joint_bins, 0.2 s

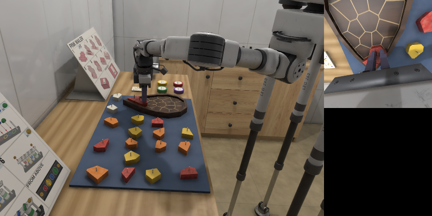R joints -9 104 102 99 77 76 -71, 646 -328 61, -1 0 -100, 26 96 0, 13. Torso joints 644. Base. Camera 967 584 531, -36 -80 -47, -92 39 5

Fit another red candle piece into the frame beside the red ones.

126 132 124 128 124 131 130 29 128 128 128 128
